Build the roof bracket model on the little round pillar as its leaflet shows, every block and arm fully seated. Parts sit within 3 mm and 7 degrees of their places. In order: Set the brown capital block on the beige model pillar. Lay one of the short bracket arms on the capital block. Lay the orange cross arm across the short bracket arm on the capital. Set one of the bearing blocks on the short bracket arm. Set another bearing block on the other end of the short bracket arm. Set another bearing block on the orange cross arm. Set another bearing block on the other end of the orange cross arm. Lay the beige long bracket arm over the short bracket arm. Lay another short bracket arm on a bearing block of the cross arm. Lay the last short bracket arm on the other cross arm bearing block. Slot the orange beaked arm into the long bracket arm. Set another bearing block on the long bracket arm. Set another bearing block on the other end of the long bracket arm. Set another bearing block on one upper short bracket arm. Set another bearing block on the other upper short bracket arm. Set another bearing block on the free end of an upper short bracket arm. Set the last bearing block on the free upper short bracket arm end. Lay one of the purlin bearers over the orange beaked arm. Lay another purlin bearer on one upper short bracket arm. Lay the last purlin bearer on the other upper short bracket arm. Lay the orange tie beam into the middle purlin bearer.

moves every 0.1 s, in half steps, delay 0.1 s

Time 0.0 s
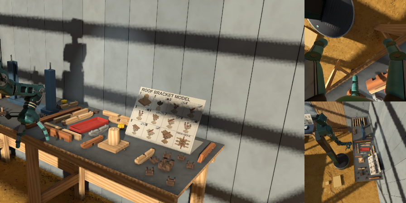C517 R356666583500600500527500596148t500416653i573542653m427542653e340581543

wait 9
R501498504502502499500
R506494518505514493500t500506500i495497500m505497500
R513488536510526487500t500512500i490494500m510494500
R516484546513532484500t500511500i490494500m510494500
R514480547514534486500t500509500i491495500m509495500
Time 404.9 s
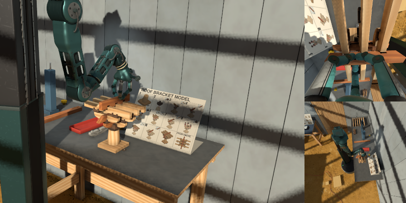C517 R466612609493600499411493455013t500492651i508505649m477513652e424592557

R500506500t498507496i493505498m519485489
R499506498500498500500t498507497i493505499m519485489
R500506500t498507497i493505499m519485489
R500506500t498507496i493505498m519485489
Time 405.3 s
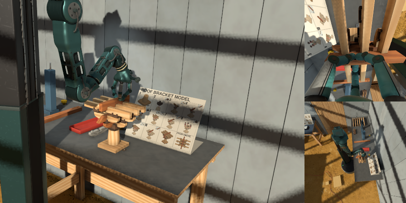C517 R466614609493600499411493455013t500492651i508505649m477513652e424593556

Rt498507496i493505498m519485489
Rt498507496i493505498m519485489
Rt498507496i494505498m519485489
Rt498507496i494505498m519485489
Rt498507497i494505499m519485489
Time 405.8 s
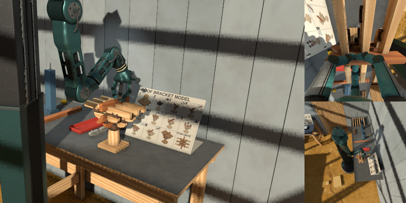C517 R466615609493600499411493454013t500492651i508505648m477513652e423593556

R500504500t498507497i494505499m519485489
R500510500500498500500t498507497i494505499m519485489
R499514498t498507496i493505498m519485489
R500510500t498507496i493505498m519485489
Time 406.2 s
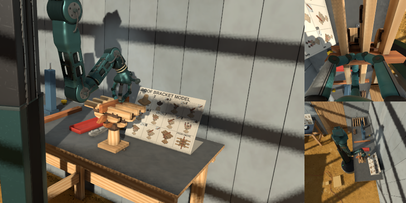C517 R465616609493600499412493454013t500492651i508505649m477513652e423593556

R500506500t498507496i493505498m519485489
Rt498507496i493505498m519485489
Rt498507497i494505499m519485489
Rt498507497i494505499m519485489
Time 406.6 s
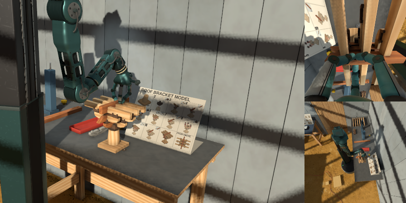C517 R465617609493600499412493453013t500492651i508505648m477513652e423593555

Rt500496503i504502500m496502500
Rt500494503m496502499
Rt500493503
Ri503502500m496502499
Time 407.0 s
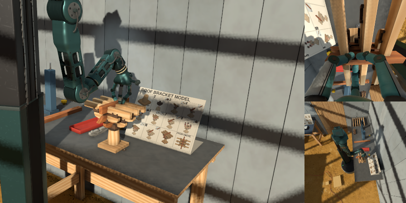C517 R465617609493600499412493453020t500488654i511506648m474515652e423593555

Rt500501499i501500500m496503500
Rt500505497m497502501
Rt500508496i499499500
Rt500503499m500500501
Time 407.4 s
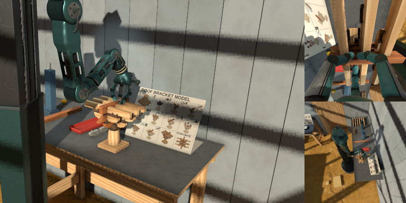C517 R465617609493600499412493453023t500489652i512507648m470517652e423593555

Rt500501500
Rt500498501
Rt500497502
Rt500496502
hold
Rt500500499i500500501
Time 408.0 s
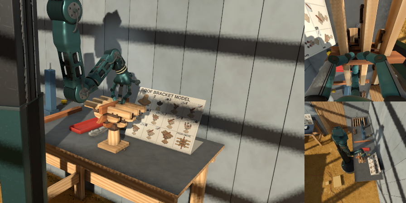C517 R465617609493600499412493453023t500488654i511507648m470517653e423593555

R502496499t500502499i498499501
R502488499i497498500
R502474499i497498501
R502462499
R500452500
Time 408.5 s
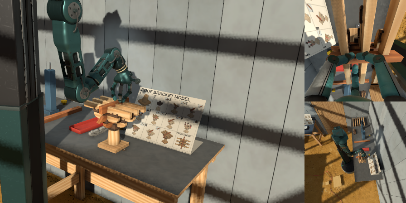C517 R466615609493600499412493453021t500490653i509505649m470517653e423593556

R500452500i501501502
R500468500
Ri502501502
hold
